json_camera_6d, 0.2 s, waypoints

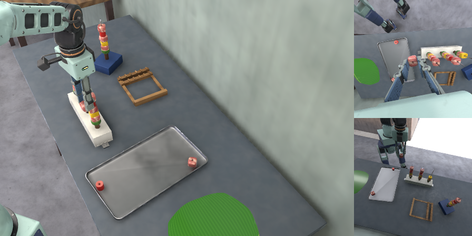R -272 -52 1074, -1 68 73, -68 -54 50, 28. Base. Camera 1042, 1 -68 -73
{"arm": {"position": [-0.272, -0.052, 1.074], "rotation": [-0.736, 0.492, -0.466, -0.677, -0.544, 0.496], "gripper": 0.028}, "base": [0.000, 0.000, 0.000]}

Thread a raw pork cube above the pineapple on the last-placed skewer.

{"arm": {"position": [-0.287, -0.097, 1.094], "rotation": [-0.771, 0.460, -0.441, -0.637, -0.567, 0.522], "gripper": 0.023}, "base": [0.000, 0.000, 0.000]}
